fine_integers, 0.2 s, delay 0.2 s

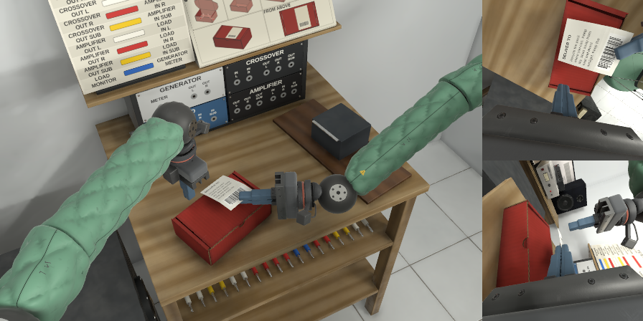R 731 -83 122, 73 68 -6, 9 0 100, 0. L 815 8 149, -1 0 -100, -100 -3 1, 0. Base. Camera 211 363 968, 52 -45 -73, -69 -72 -6
73135,-8273,12226,8432,17931,17237,22,81496,781,14942,22501,-21870,-87,0,0,0,0

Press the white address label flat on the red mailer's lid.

72946,-8308,8488,9518,18602,17123,0,81770,-6706,12835,22419,-21970,-101,0,7,10,11
